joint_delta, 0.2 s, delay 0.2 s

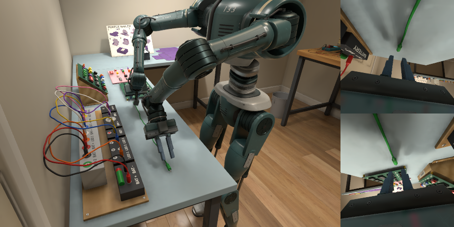R joints 83 32 -128 96 63 -93 -14, 409 -319 870, 0 -71 -71, 100 0 0, 22. L joints 83 12 -130 88 77 -94 -8, 408 210 870, -1 71 -70, -100 0 2, 22. Torso joints 490. Base. Camera 609 776 1365, -31 -82 -48, -94 35 0

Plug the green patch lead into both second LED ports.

R461488510466480510500500 L464492502461477509493500 T498 B500500500
